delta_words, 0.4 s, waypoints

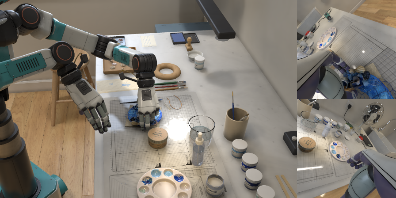R -172 702 840, 0 100 0, 78 0 -62, 93, tips 15 -10 122, 21 103 119, 4 105 123, -13 105 119, -28 101 98. L -19 858 1010, 2 100 9, -9 -9 99, 50, tips 15 -14 122, 24 -79 123, 7 -80 123, -8 -29 65, -17 -31 57. Camera 885, 0 60 80, 100 0 0

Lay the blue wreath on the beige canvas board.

R left 1 up 1 tipaway 0 L down 2 tipaway 0 close 15t499489498i500504500m500510498r500499498l501500501
